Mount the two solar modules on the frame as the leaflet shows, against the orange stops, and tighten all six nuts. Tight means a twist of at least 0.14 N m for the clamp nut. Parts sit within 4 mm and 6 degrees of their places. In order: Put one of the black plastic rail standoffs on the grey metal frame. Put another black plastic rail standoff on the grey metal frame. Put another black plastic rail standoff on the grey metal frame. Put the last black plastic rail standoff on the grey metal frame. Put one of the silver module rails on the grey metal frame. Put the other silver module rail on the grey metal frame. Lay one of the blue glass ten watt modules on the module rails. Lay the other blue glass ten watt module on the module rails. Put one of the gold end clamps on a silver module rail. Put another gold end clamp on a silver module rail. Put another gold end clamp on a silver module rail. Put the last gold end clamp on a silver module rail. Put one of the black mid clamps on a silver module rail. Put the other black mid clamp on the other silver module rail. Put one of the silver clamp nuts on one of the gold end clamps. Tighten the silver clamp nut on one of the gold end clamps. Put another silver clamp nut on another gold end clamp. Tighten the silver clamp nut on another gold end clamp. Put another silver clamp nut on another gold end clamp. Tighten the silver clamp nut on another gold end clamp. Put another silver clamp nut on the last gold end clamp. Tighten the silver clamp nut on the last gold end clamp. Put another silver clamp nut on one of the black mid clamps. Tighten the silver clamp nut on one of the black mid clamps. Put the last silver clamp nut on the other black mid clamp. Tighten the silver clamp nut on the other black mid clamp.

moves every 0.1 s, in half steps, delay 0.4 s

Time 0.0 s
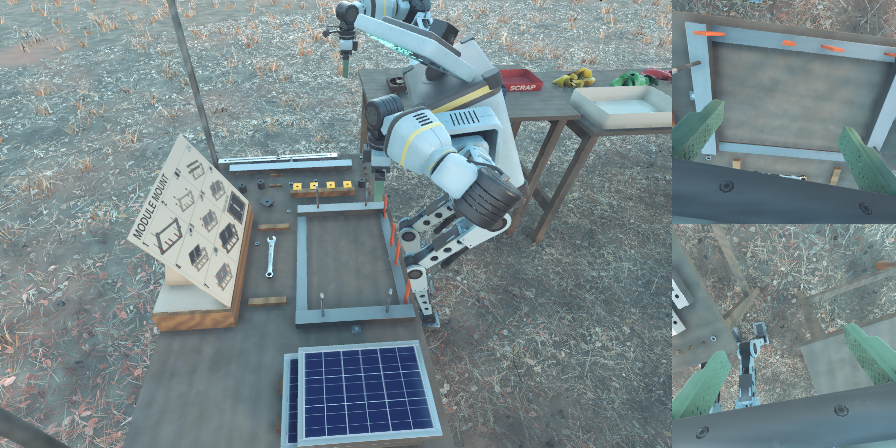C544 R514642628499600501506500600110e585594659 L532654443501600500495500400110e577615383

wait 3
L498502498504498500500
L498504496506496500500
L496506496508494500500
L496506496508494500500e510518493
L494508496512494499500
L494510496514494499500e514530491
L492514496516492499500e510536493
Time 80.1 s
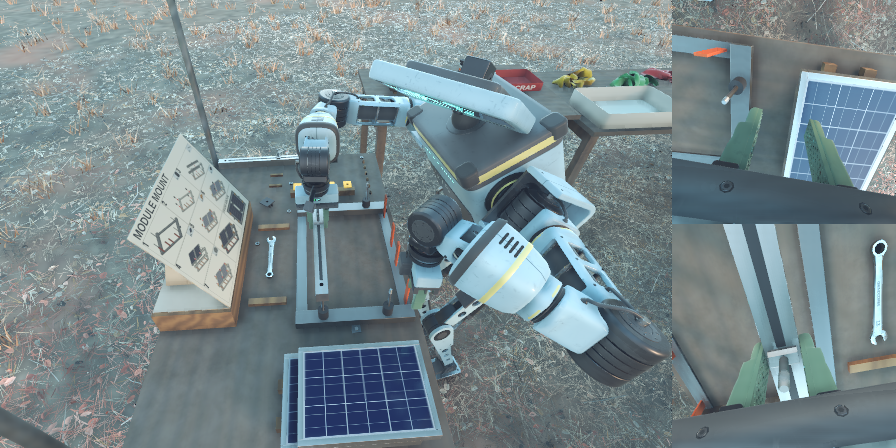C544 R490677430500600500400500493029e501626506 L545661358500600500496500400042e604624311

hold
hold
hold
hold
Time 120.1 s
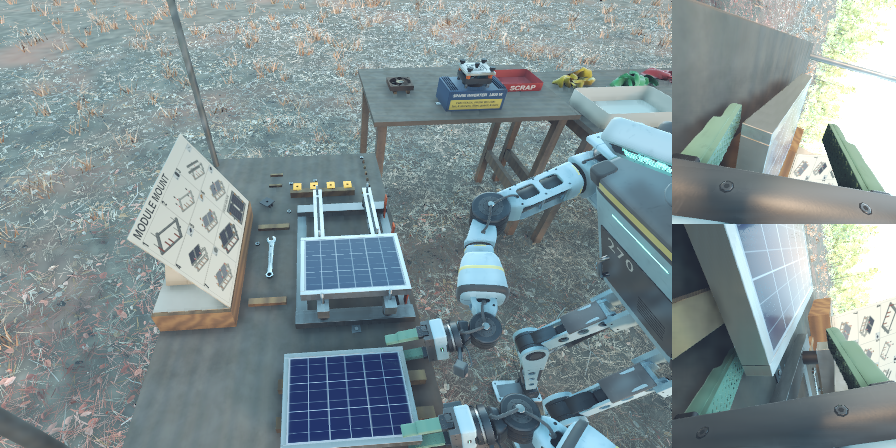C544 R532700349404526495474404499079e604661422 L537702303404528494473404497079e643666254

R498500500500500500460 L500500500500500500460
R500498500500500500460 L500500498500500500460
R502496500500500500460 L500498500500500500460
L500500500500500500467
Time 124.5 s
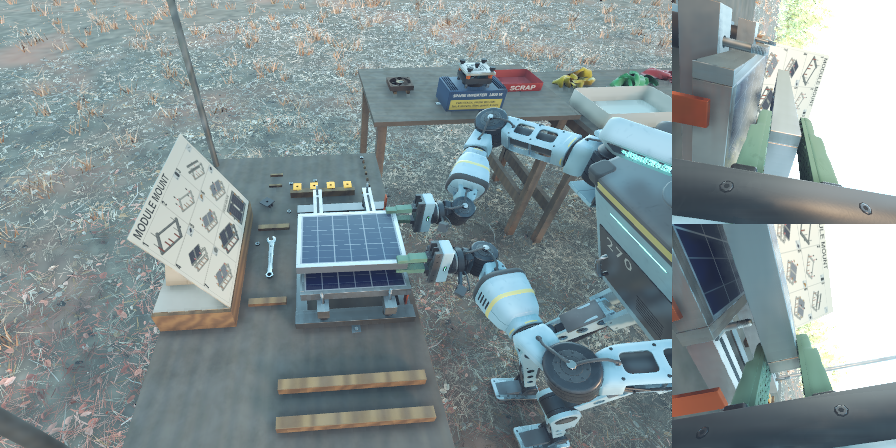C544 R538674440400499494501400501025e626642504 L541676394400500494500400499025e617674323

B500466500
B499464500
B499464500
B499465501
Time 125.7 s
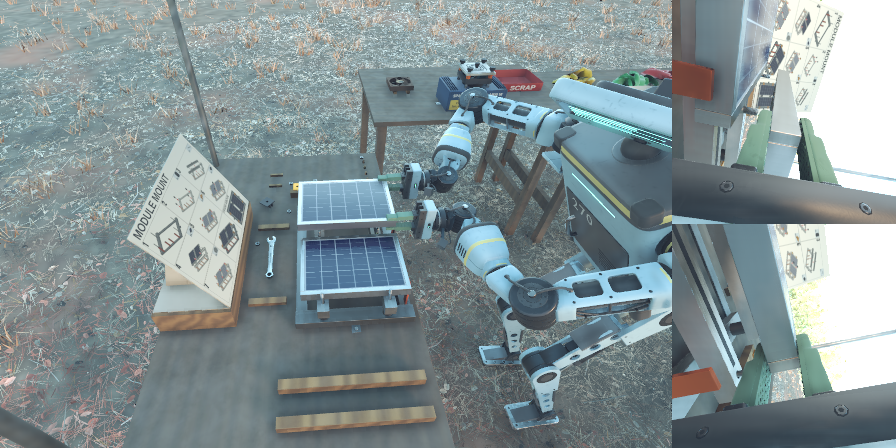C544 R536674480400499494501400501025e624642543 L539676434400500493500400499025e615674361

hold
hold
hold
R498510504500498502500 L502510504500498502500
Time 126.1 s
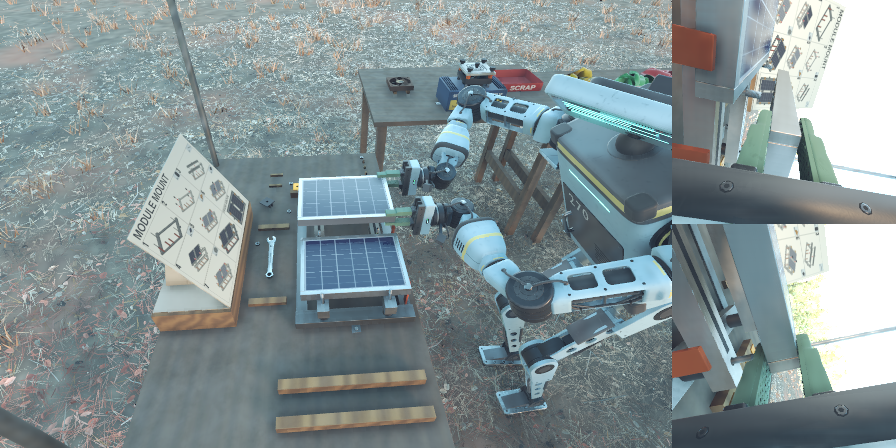C544 R536674483400499494501400501025e624642547 L539676437400500493500400499025e615674366

R496522506 L502524506
R498532506498498504500 L500532506
R500534502 L500534502
R502534500 L502536498
R502532498 L502534498
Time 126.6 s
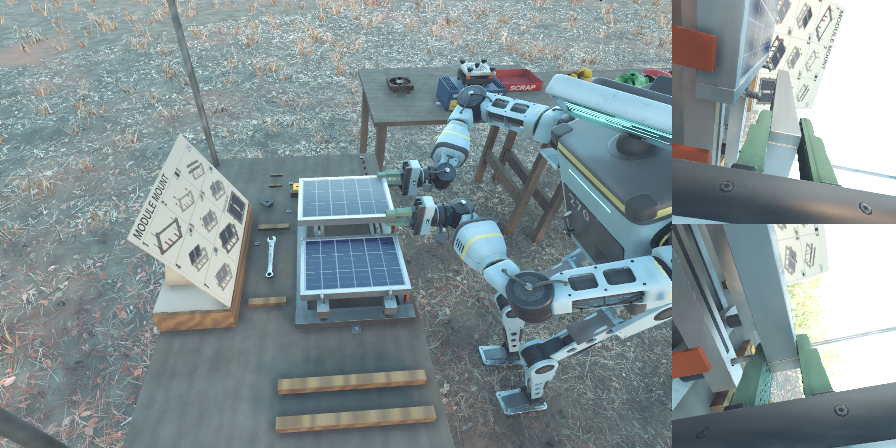C544 R536675483400499493501400500025e624642547 L539677437400500493500400499025e615675367

R502522500 L502524500
R502512500e496502496 L502514500
R504506500 L504508500500500502500
R506506500 L504508500
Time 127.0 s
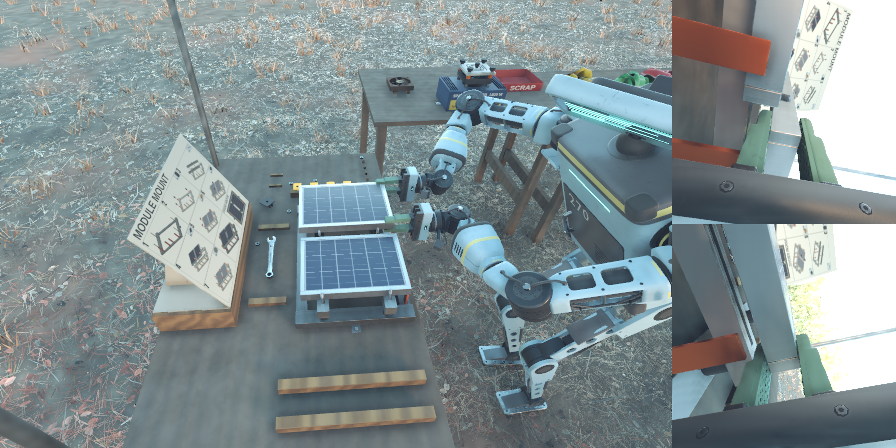C544 R535683484400499493501400501025e624646546 L539685438400500492500400499025e617678369

R506504500 L506506500
R506502500 L506504500
R506500500
hold
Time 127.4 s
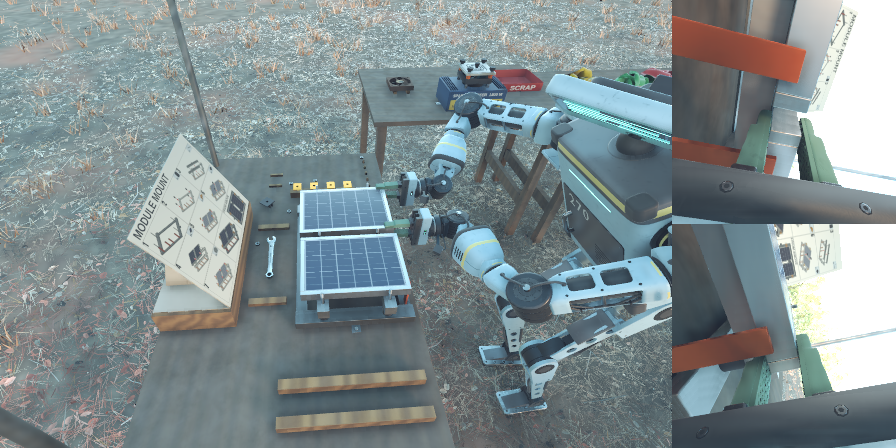C544 R536687484400499493501400501025e623647545 L540689438400500492500400499025e618680369

hold
R500498500 L500498500500500502500
hold
hold
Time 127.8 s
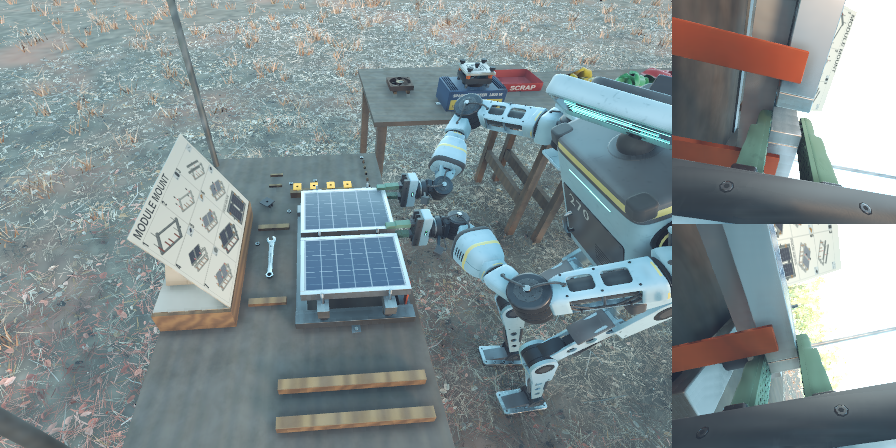C544 R536688484400498493501400501025e623648545 L540689438400500492500400500025e619680369

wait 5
R500500500500500500510 L500500500500500500510
R500500500500500500509 L500500500500500500509
hold
hold
R506502500 L506500500
R530502502 L530502502
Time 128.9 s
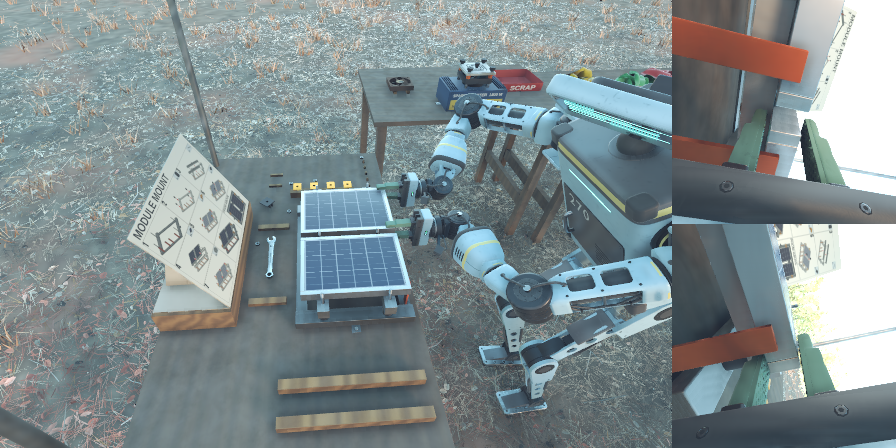C544 R536687484400499493501400501033e623648545 L540689438400500492500400500035e619680369

R556502505500500498500 L554504501500500498500
R569500508 L568504494502500496500
R565500508502500498500e527496522 L567504480501500490500
R540506506503500486500 L547506451501500478500e503508444
R518506505502500474500 L526506424502498468500e500500424
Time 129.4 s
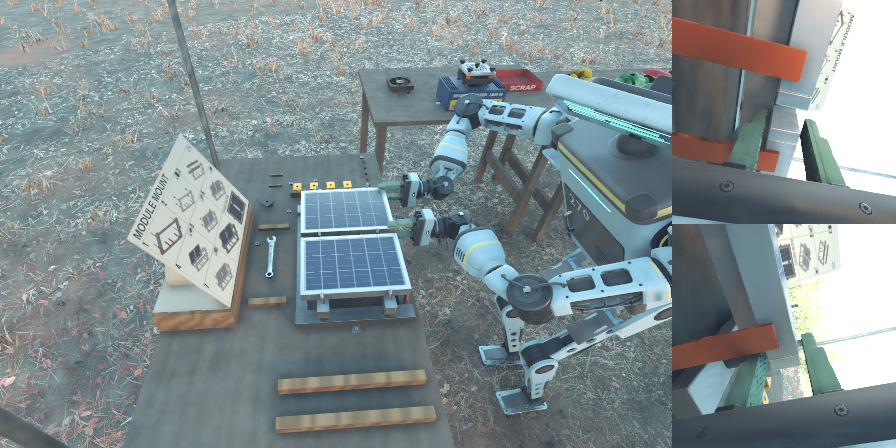C544 R539688484400499493501400501034e624648546 L543689438400500492500400500034e619681369

R508508506502500466500 L519506411504498464500e503498416
R510510507502500464500 L521506411504500464500
R517508509504500462500 L527506412504500464500
R521506511504500462500 L531504412502500462500
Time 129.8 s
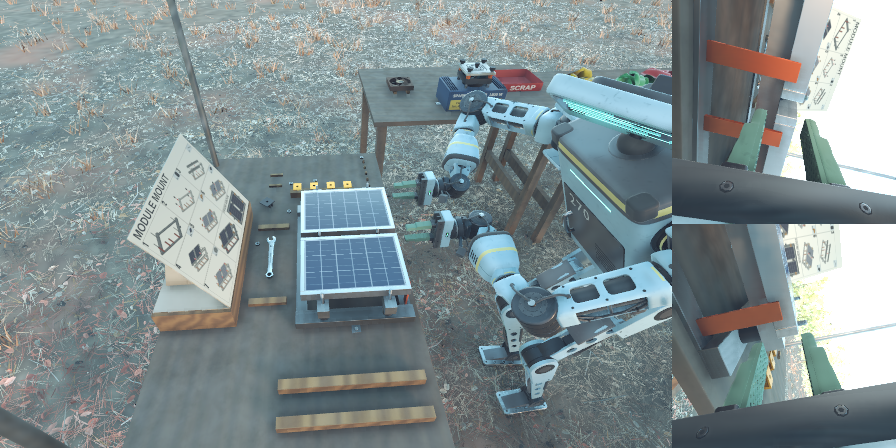C544 R551688486400504493496400500034e630647551 L556690434401509493491400499034e621685361

R525504509502500462500 L535502412502500462500e516488423
R527504508502500464500 L539500412504500464500e518484425
R533502512504500464500 L543496413504498464500
R541498514504500462500 L547494413502498462500
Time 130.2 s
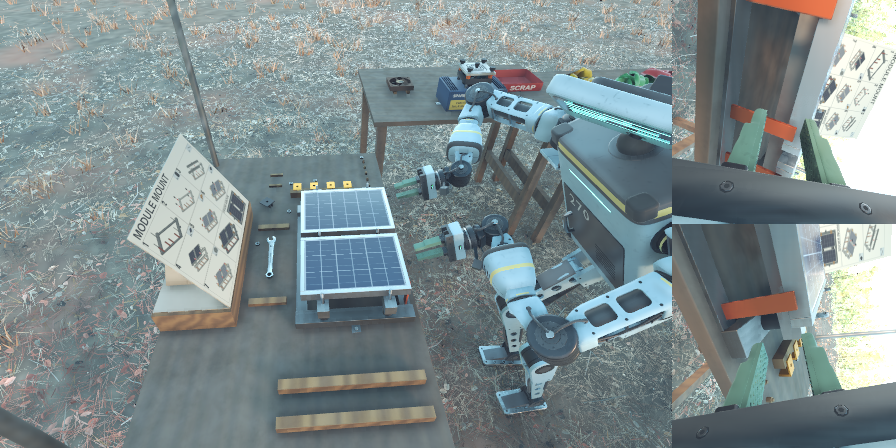C544 R554690487405530493470405498034e634641555 L561692415407535493465406497034e623685343

R543496514504502462500 L553492415502500462500
R545494511502500462500e514472507 L557488415504500462500
R549488511502500462500e518472507 L557484415504500464500e530456424
R555484513504502462500e518476507 L559480414504498464500e527428414
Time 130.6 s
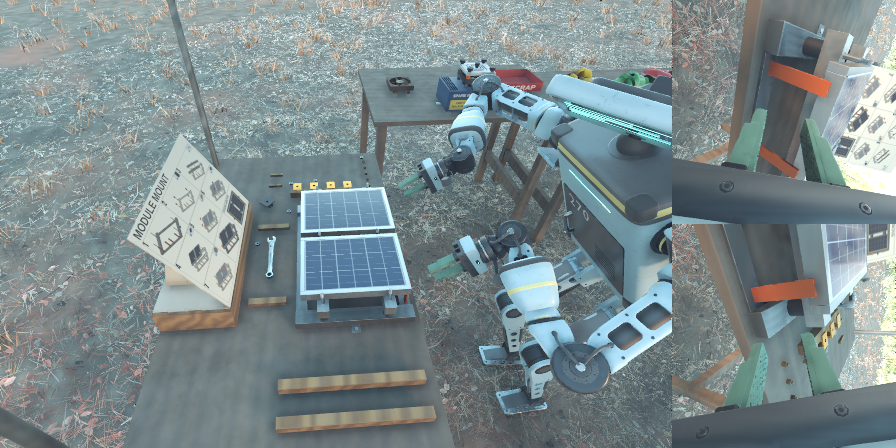C544 R560691489416554494446416496034e638635558 L569692396420560494441420495034e627682326

R559482513504500462500e516482507 L563476414504498462500e533408408
R559478513502500462500 L565470416504500462500e543398411
R563474514502500462500 L569468416504500462500e556410423
R565468512504500462500 L569464418504498464500e564434436
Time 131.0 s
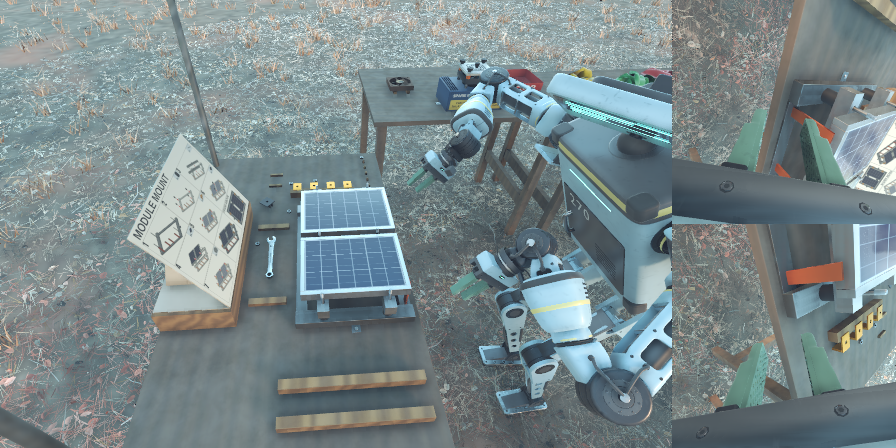C544 R570689492434575495425434495034e643630560 L581689378439579496421439494034e634676311

R565462512504500462500e508494504 L569458418504498464500
R565460514504502462500e506494502 L567458420502500464500
R567456516504502462500 L566456424502500466500
R565454514504500464500 L560458430502500470500
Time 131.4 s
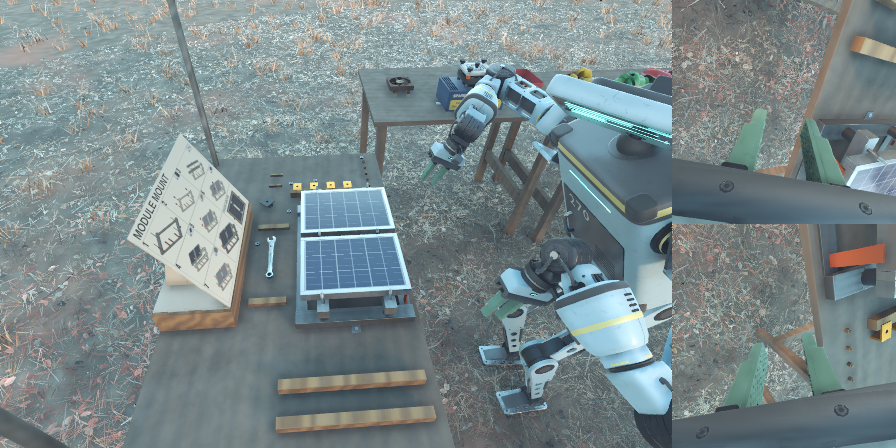C544 R583685495458591496410457493034e647627561 L596684359463593497407463494034e643657293

R553462511504500470500e498500500 L543468449503498478500
R535474508503500480500e496498496 L526478468501498484500
R516488505501502488500e498496498 L511490485
Re498496498
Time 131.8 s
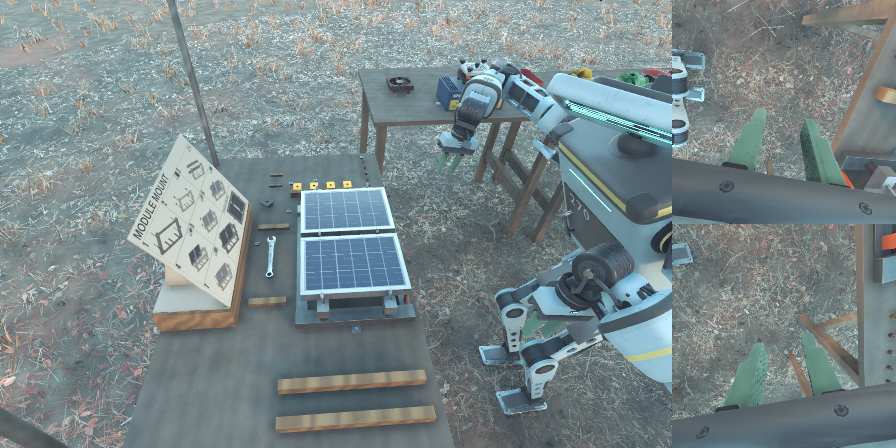C544 R597676497484599498402484493034e649625562 L611675342488599499401488493034e658647283

L500500500500500500500
hold
B501500500
B507501500
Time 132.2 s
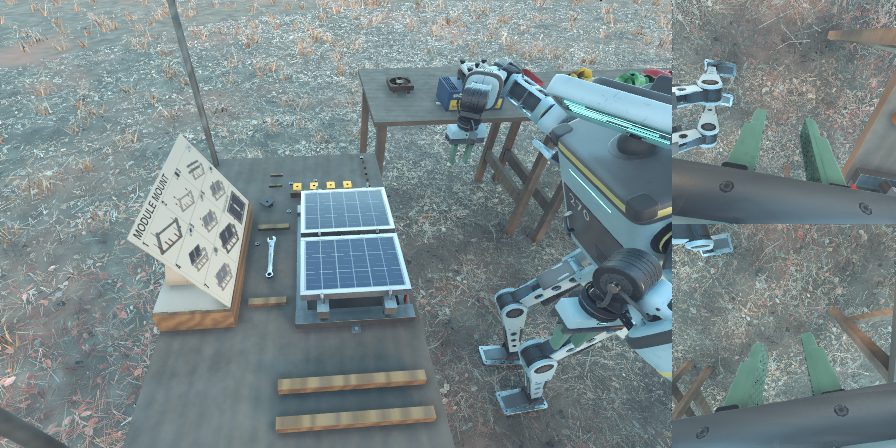C544 R605670499500600500400500492034e649624562 L617670335500600500400500493034e664643280

B518504500
B530506500
L492504496 B541508500
B551510500
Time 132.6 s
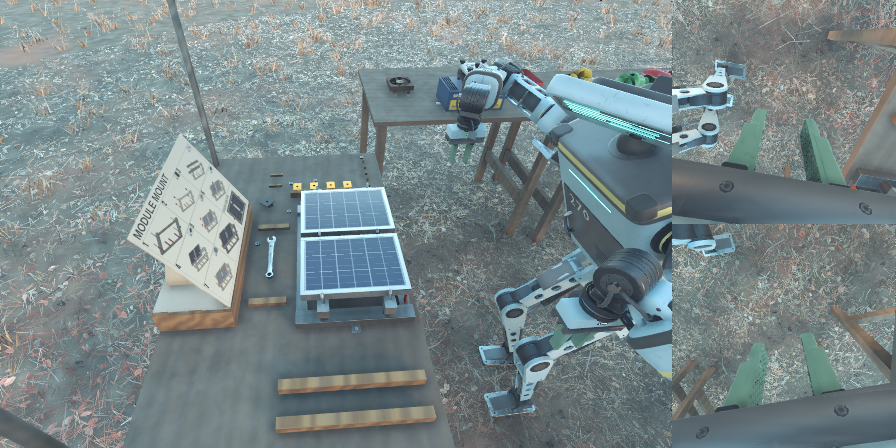C544 R605670499500600500400500493034e649624562 L617670335500600500400500493034e664643280

B557512501
B562513501
B564513500
B563513500
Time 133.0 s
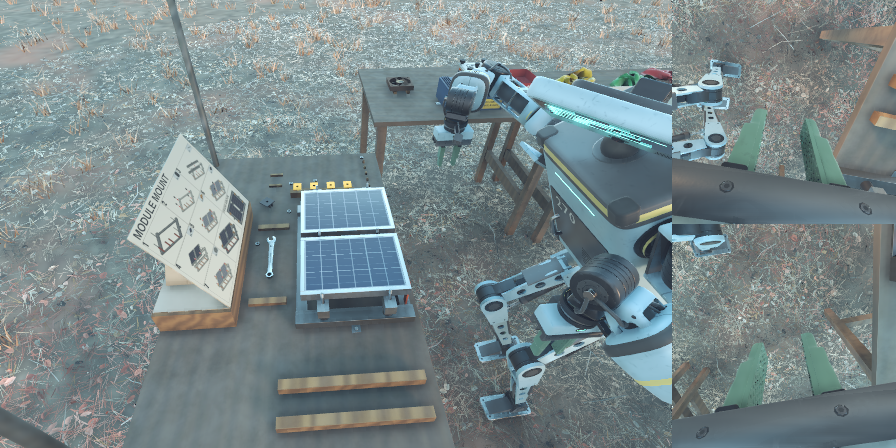C544 R591670495500600500400500493034e637624559 L603670331499600500400499493034e653643277

B560512501
B556511501
B548510500
B539508500
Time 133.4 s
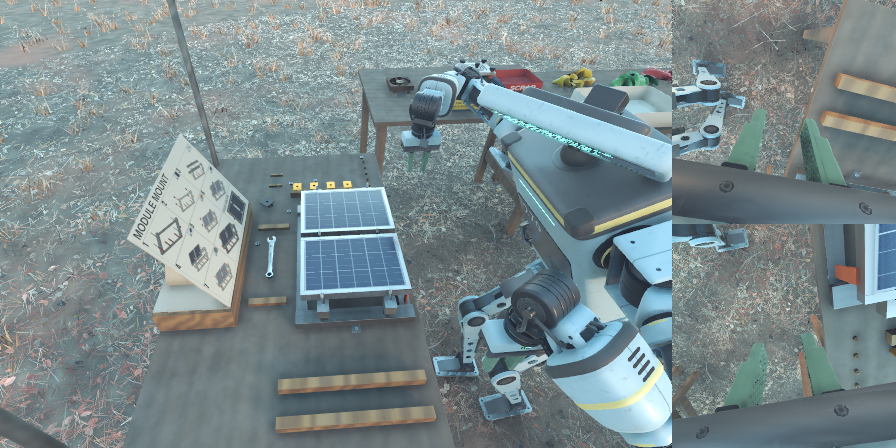C544 R565670488500600500400500493034e612624551 L577670323500600500400500492034e627643269

B528505500
B516503500
hold
hold
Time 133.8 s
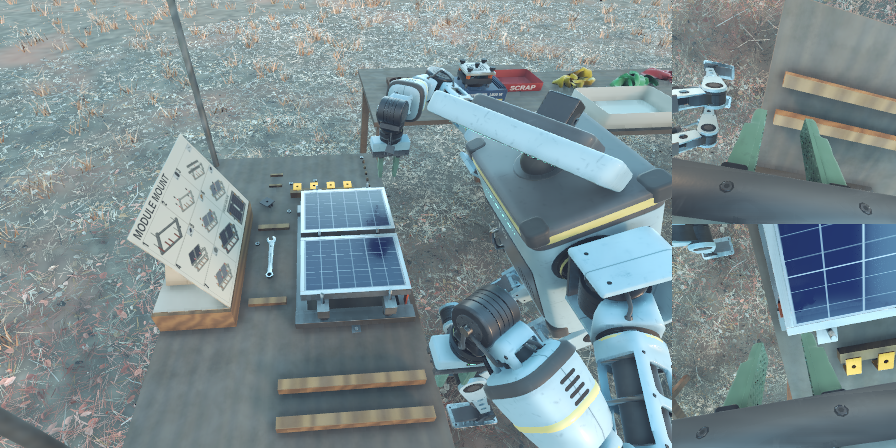C544 R541670481501600500400501492034e588624544 L554670316500600500400500492034e604643263

hold
hold
hold
hold
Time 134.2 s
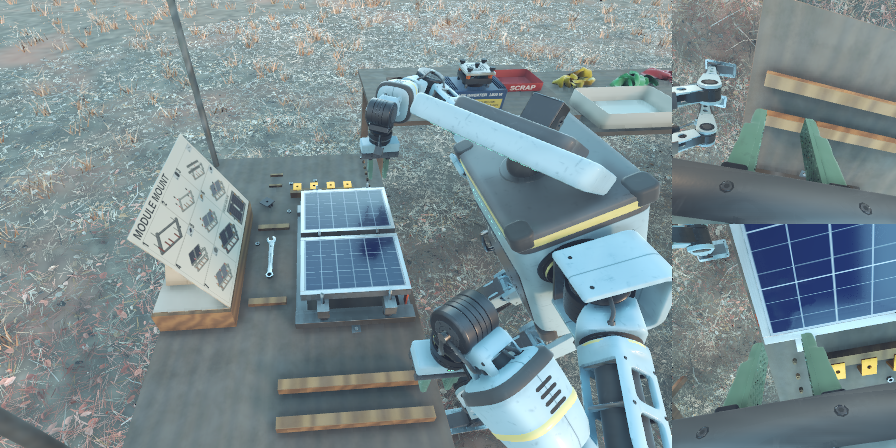C544 R536670479500600500400500492034e580624542 L549670315500600500400500492034e596643260

hold
R489508521500500500508
R475520544
R462532566
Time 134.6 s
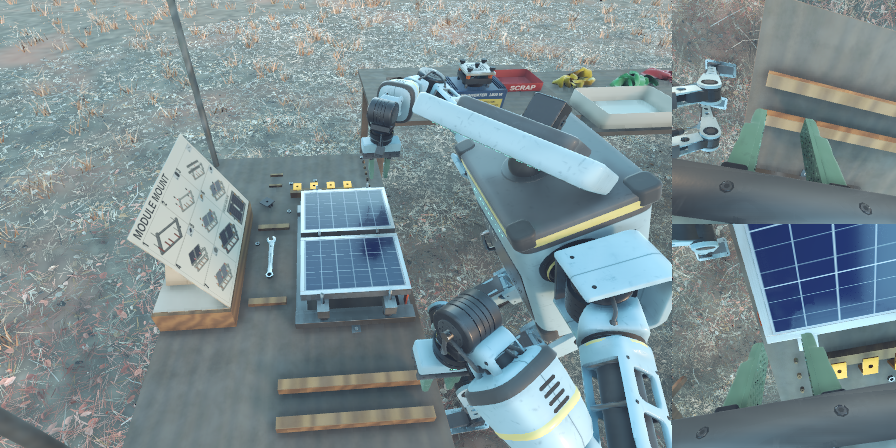C544 R536670480500600500400500492034e580624542 L549670315500600500400500492034e596643261

R455540579500502502500
R451546585
R453552585
R453558581
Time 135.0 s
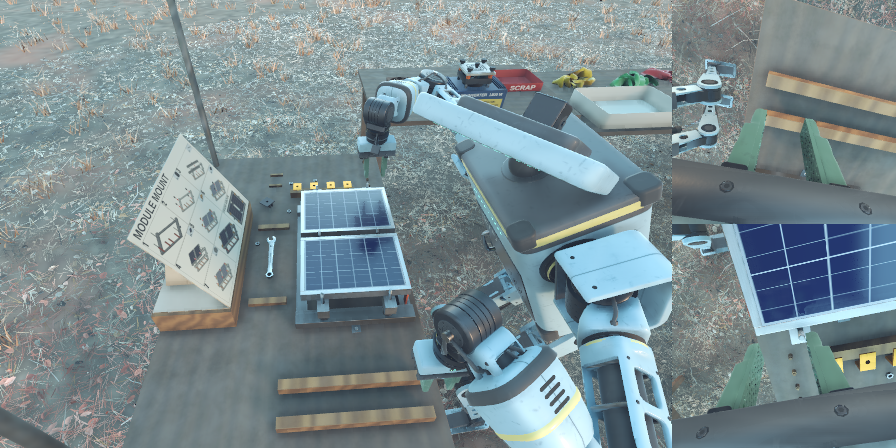C544 R533673486500600500400500492042e582626543 L549670315500600500400500492034e596643260

R454560577500502502500
R456562575
R462560566
R475550544
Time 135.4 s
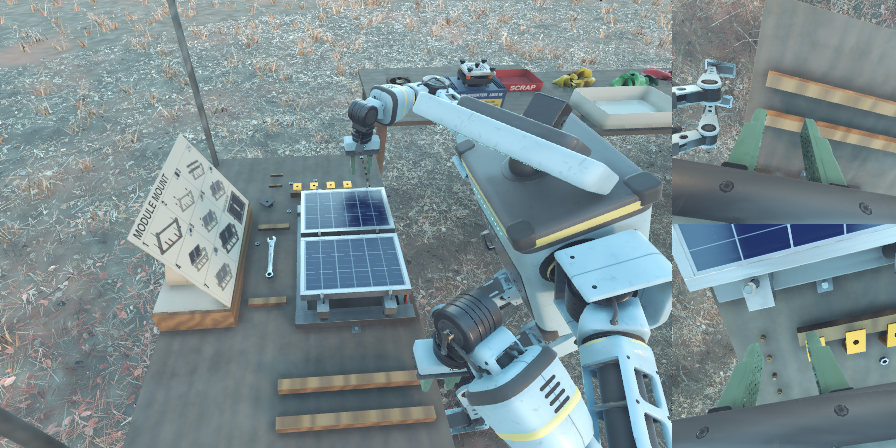C544 R523683503500600500400500493042e587631545 L549670315500600500400500492034e596643260

R487536519e492500500
R496518504e496496500
R498504500
hold
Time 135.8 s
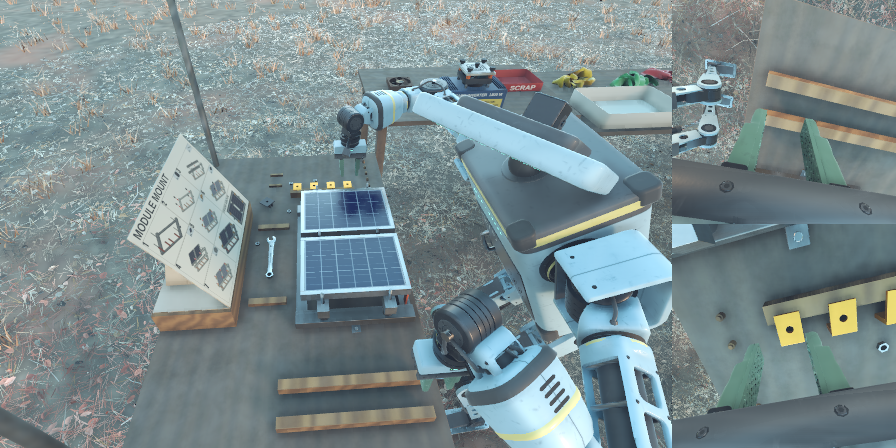C544 R514696518500600499400500494042e586634546 L549670315500600500400500492034e596643260

hold
R500516500
R500530500
R502534500
R500528500
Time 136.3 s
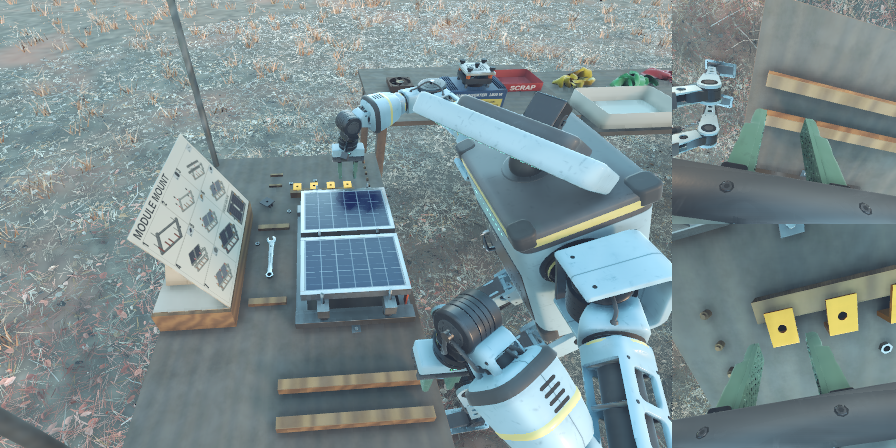C544 R513699519499600500400499494042e585634545 L549670315500600500400500492034e596643260

R500522500
R500518500
R500510500
hold
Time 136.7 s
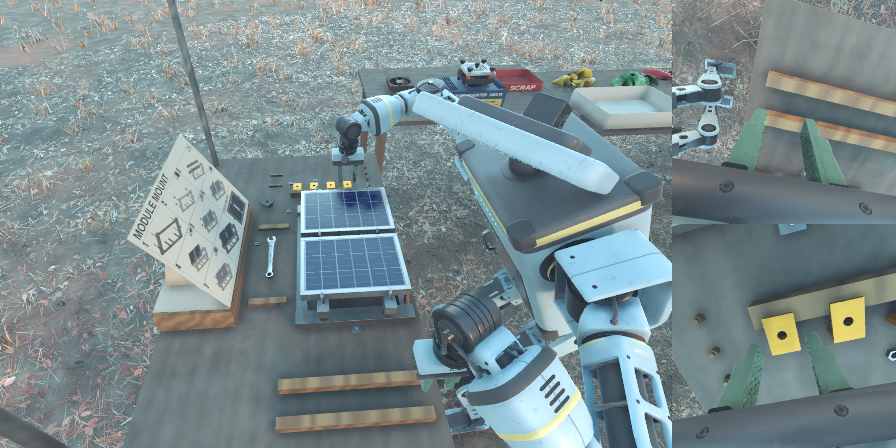C544 R513704519499600500400499494042e585634545 L549670315500600500400500492034e596643260

hold
R500500500500500502460
R500500500500500502460
R500500500500500500465
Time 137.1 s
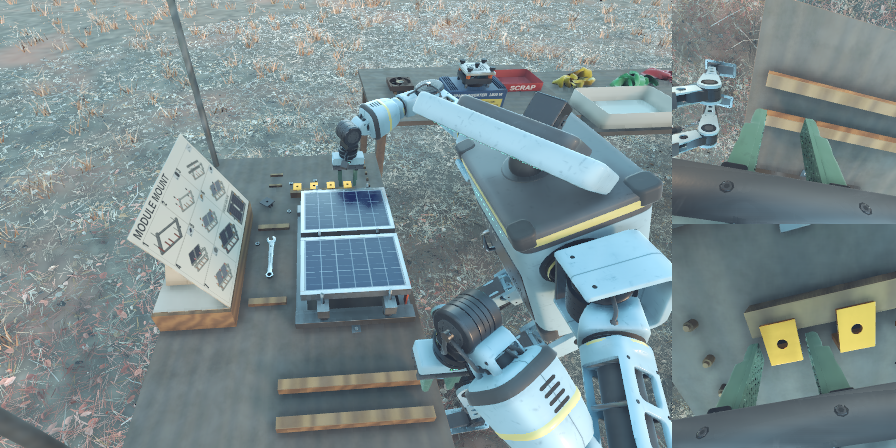C544 R513708519499600500400499494042e584635545 L549670315500600500400500492034e596643260

R500500500
hold
hold
hold
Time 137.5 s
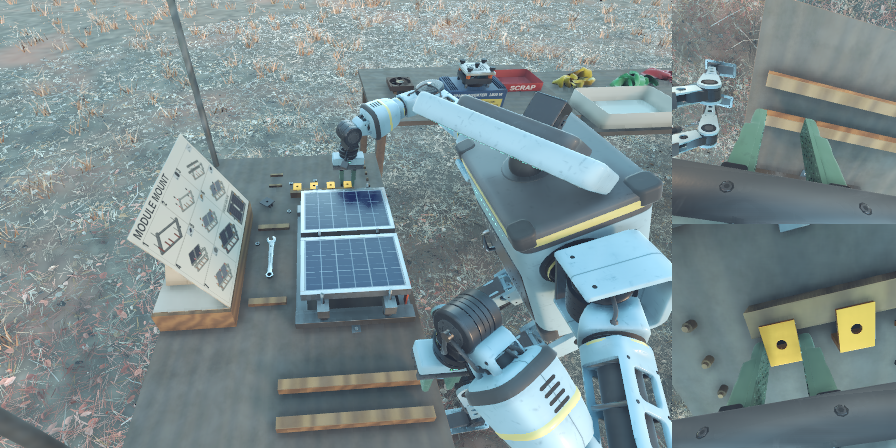C544 R513708519498600500400498494029e585635545 L549670315500600500400500492034e596643260

hold
R500500502
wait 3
R500474500
R502446496
R509422481
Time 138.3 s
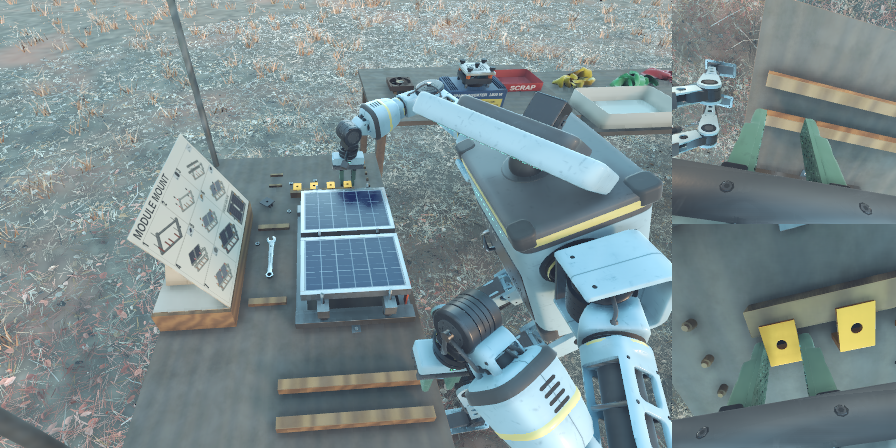C544 R513708520499600500400499494029e584635545 L549670315500600500400500492034e596643260

R520412463
R529414444
R534422432
R538430426e494480496 Le500498500
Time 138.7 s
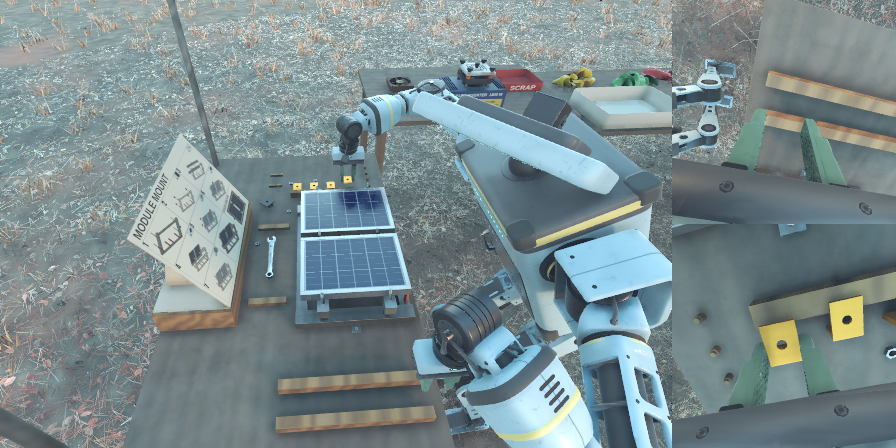C544 R514700519498600500400498494029e586634545 L549670315500600500400500492034e596643260

R539436422e490476495
R541456419498500498500
R542480423
R527506450
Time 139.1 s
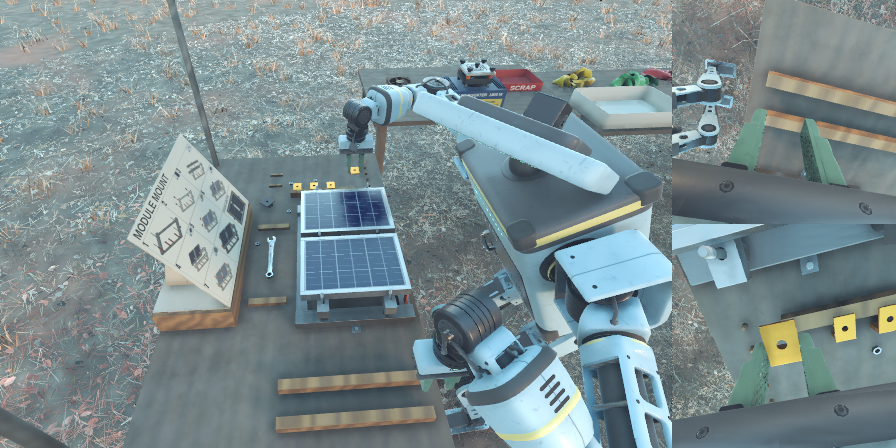C544 R520683507498600500400498494029e587632546 L549670315500600500400500492034e596643260

R511524477
R502522494
hold
R500500500500498500500
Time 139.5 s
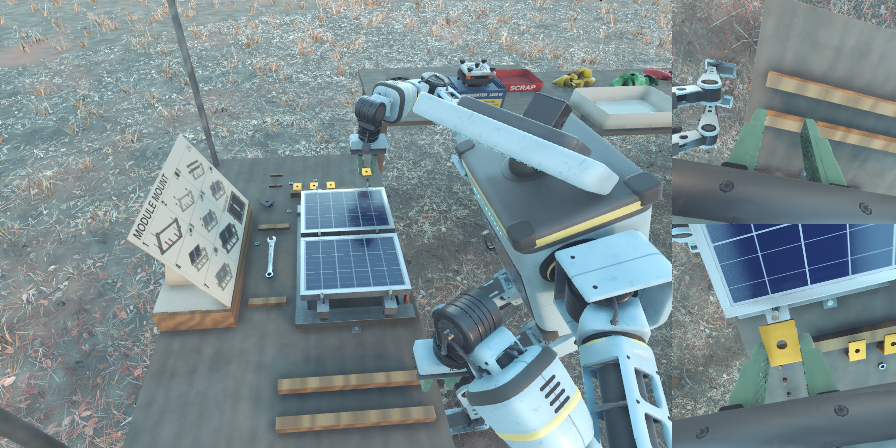C544 R529675491498600500400498494029e584628545 L549670315500600500400500492034e596643260

hold
hold
hold
R500506500
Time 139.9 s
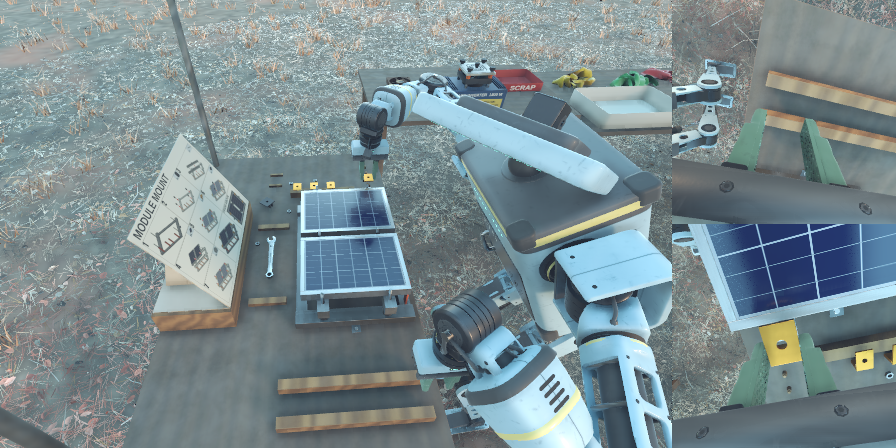C544 R529678489499600499400499494029e584629544 L549670315500600500400500492034e596643260

R500510500
R500512500
R498510500502500500500
R500512500
R500512500
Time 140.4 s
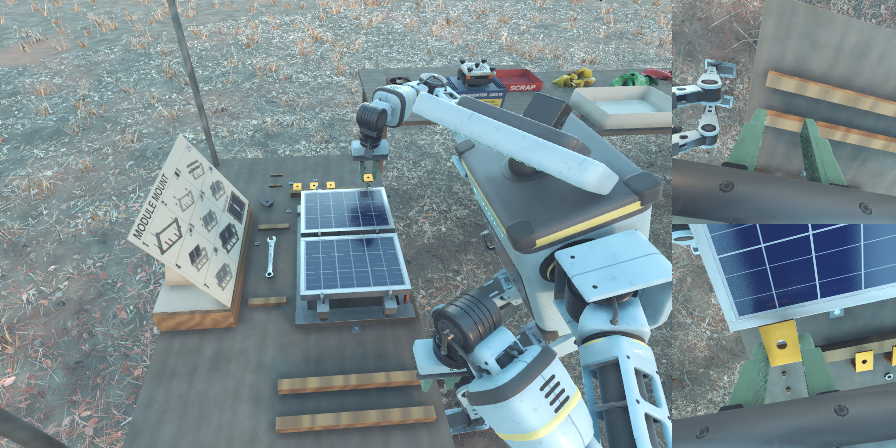C544 R529679489499600499400499493029e584629544 L549670315500600500400500492034e596643260

R500512502
R500510502
R500510500
R500512498
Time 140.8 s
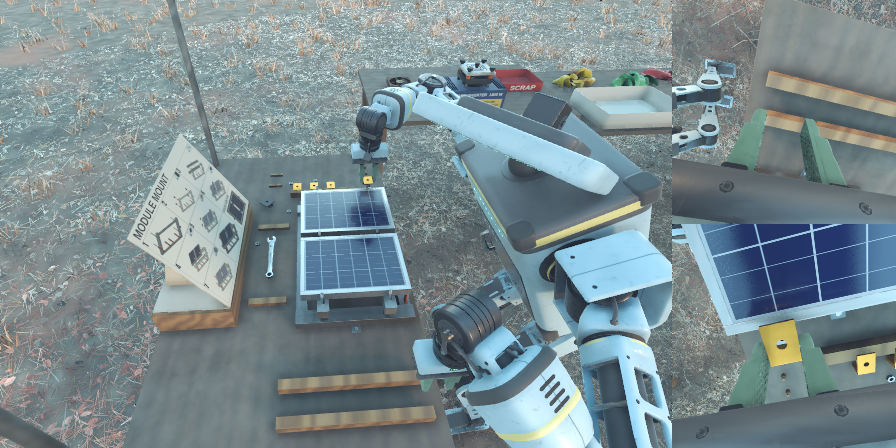C544 R529682489499600500400499493029e583629544 L549670315500600500400500492034e596643260

R500512500
R500512500
R500510500
R500510500500500500510
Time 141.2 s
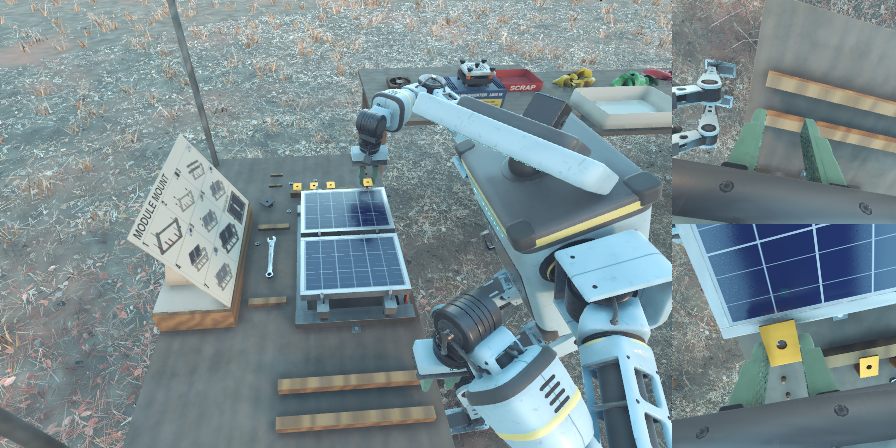C544 R529684489499600500400499493029e583630544 L549670315500600500400500492034e596643260

R500506500500500500509
hold
hold
hold
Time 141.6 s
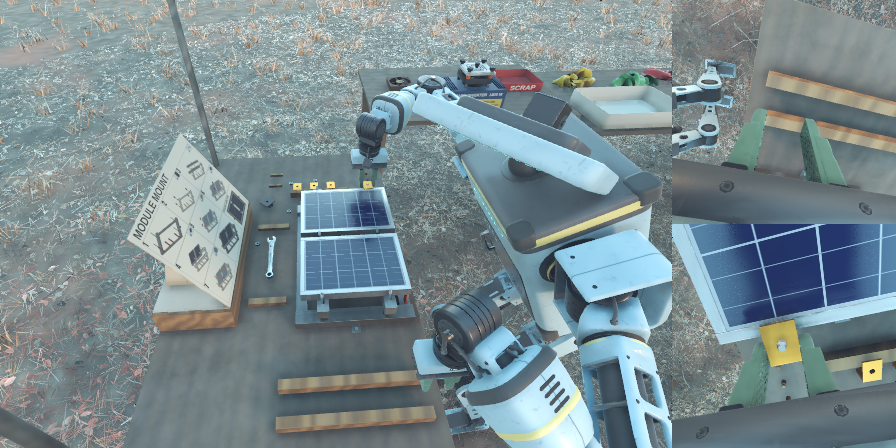C544 R529686489499600500400499493029e583630544 L549670315500600500400500492034e596643260

hold
R498476502
R496456502500502500504
R492458506500508500500
R490472509500516500500
R490486509500526500500
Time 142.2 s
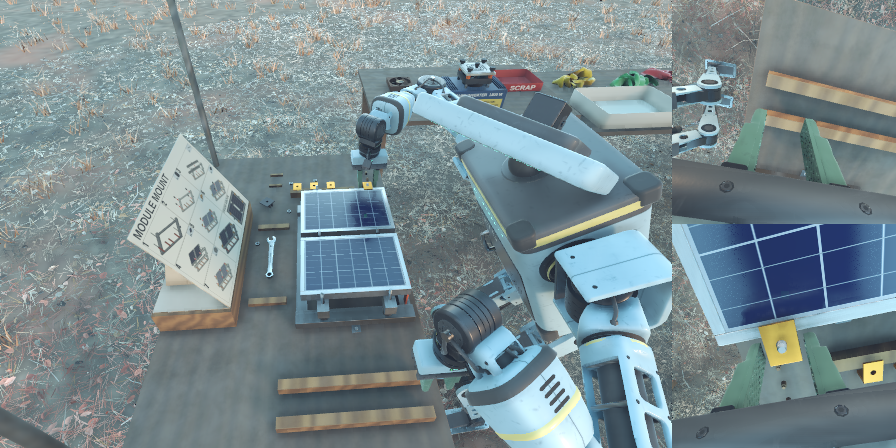C544 R529686489499600500400499493038e583631544 L549670315500600500400500492034e596643260

R490492509502534500500e498492498
R490496509502538500500e498490498
R489498511500538500500
R487500513500538500500
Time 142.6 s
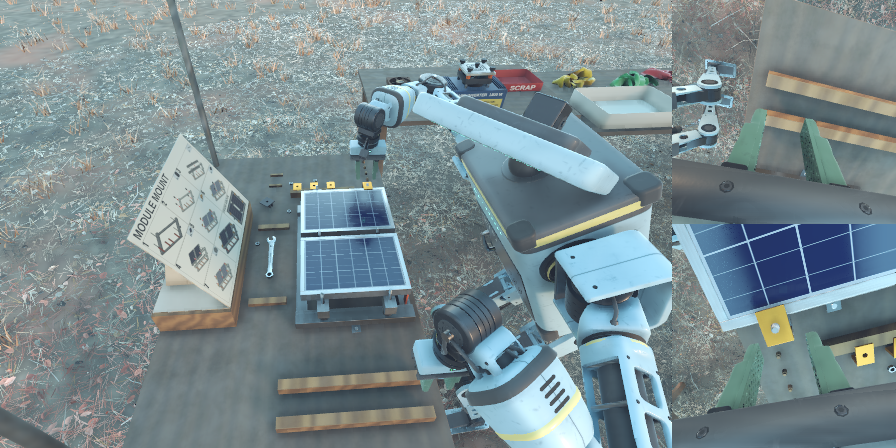C544 R527679491499600500400499502042e583629544 L549670315500600500400500492034e596643260

R485502515500538500500
R485502515500536500500
R487502513500536500500
R490502509500538500500
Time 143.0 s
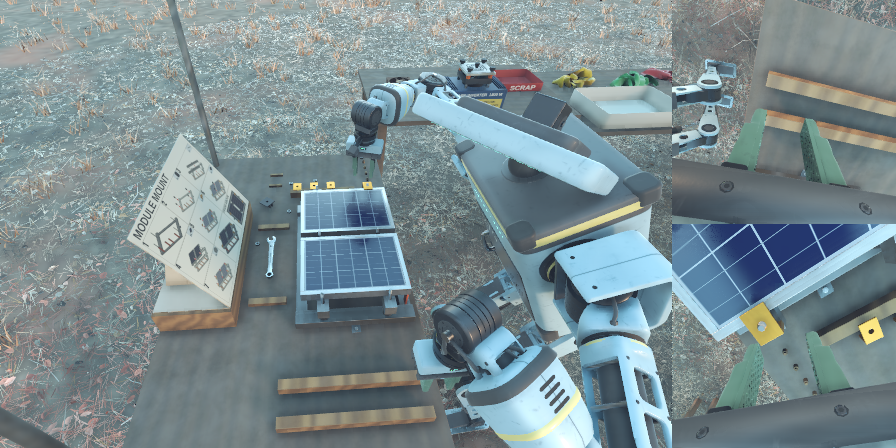C544 R525678493499600500404499529042e583628544 L549670315500600500400500492034e596643260

R492504506500538500500
R490506509502536500500
R487508513502536500500
R487508513500538500500
